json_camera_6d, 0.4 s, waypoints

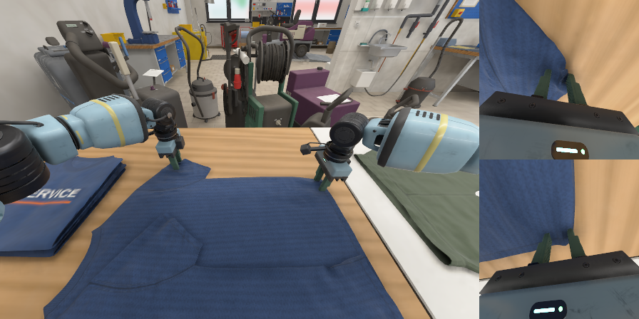R 272 79 539, 0 74 68, -3 -68 73, 32. L -239 14 612, 0 74 67, -4 -67 74, 31. Base. Head 0 42. Camera 434, 0 -74 -67
{"right": {"position": [0.272, 0.079, 0.539], "rotation": [-1.000, 0.019, -0.024, -0.031, -0.677, 0.735], "gripper": 0.032}, "left": {"position": [-0.239, 0.014, 0.612], "rotation": [-0.999, 0.025, -0.028, -0.037, -0.668, 0.744], "gripper": 0.031}, "base": [0.000, 0.000, 0.000], "head": [-0.001, 0.733]}

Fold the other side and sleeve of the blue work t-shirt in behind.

{"right": {"position": [0.272, 0.087, 0.536], "rotation": [-1.000, 0.018, -0.024, -0.030, -0.675, 0.738], "gripper": 0.026}, "left": {"position": [-0.239, 0.022, 0.609], "rotation": [-0.999, 0.025, -0.028, -0.037, -0.668, 0.743], "gripper": 0.026}, "base": [0.000, 0.000, 0.000], "head": [-0.002, 0.734]}
